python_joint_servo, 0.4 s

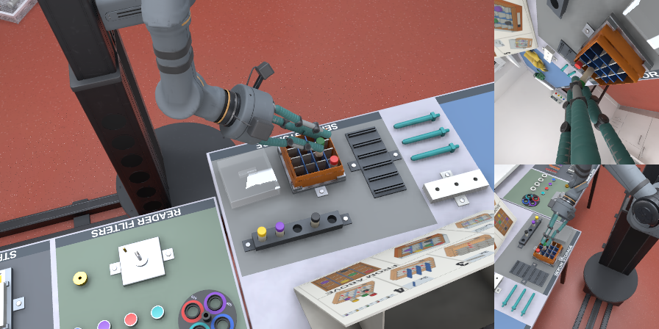R joints 17 96 64 109 -89 -67 116, 318 -398 113, 81 -14 -57, -56 9 -82, 21. Torso joints 776. Camera 88 -939 924, 8 54 -84, 97 -24 -6
arm.servo_j([0.300, 1.671, 1.112, 1.907, -1.560, -1.168, 2.021])
arm.gripper.move(0.021)
torso.move(0.776)

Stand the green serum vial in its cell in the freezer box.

arm.servo_j([0.302, 1.670, 1.131, 1.898, -1.555, -1.165, 2.008])
arm.gripper.move(0.018)
